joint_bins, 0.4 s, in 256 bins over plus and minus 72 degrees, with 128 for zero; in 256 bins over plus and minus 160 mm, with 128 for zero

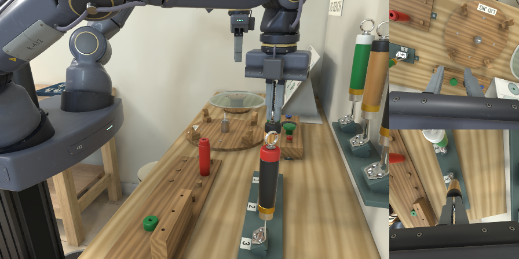R joints -5 65 35 45 -49 87 -48, 632 -57 230, 0 1 -100, 98 -18 0, 4. L joints 21 28 27 81 -34 77 -156, 510 291 291, 0 0 -100, -19 98 0, 37. Torso joints 579. Base. Camera 637 -640 421, -26 89 -37, 96 27 -3

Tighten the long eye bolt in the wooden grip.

125 127 118 127 136 126 210 0 128 128 128 128 128 128 128 85 128 128 128 128
